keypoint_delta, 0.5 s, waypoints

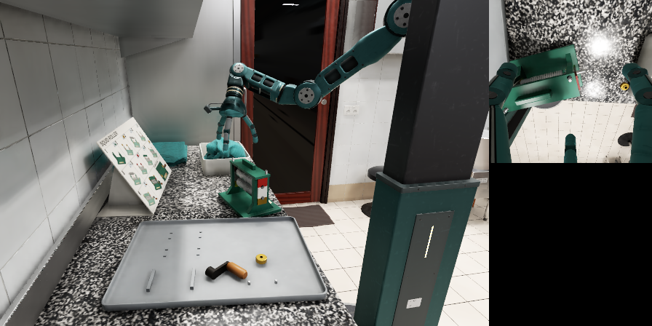R -40 291 1073, 0 100 0, 28 0 96, 148, tips 0 -85 153, 72 42 153, -73 42 153. Base. Camera 1358, 0 33 94, 100 -1 0

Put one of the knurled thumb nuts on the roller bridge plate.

R500500500512500542488500458t500530507i477486506m523486506 B500500500
